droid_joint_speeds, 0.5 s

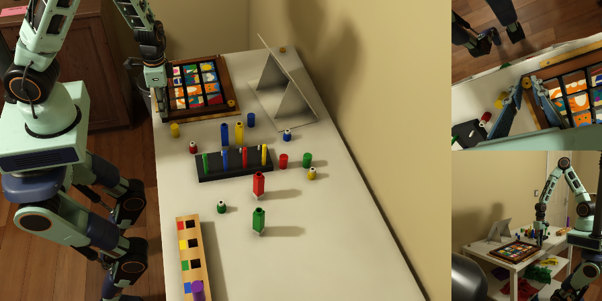R joints 12 29 41 137 -44 27 -109, 319 140 852, -1 0 -100, 8 100 0, 22. Torso joints 357. Base. Camera 385 -901 1730, 8 68 -73, 99 -17 -4

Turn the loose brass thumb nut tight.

[-0.47, -0.13, -0.53, -0.01, 0.55, -0.14, 1.71, 0.94, 0.000, 0.000, 0.000, 0.000]
